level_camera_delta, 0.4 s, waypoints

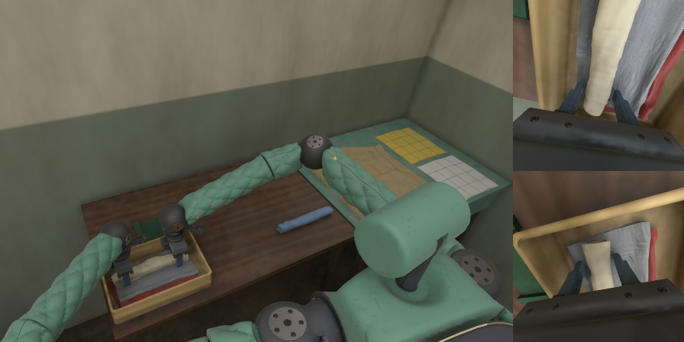R -207 1042 813, -4 100 6, 48 7 -87, 54. L -362 1041 727, -4 100 6, 48 7 -87, 54. Camera 1073, 5 62 79, 100 -7 0

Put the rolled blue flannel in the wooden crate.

R512414498494500496506 L512414499493500496506
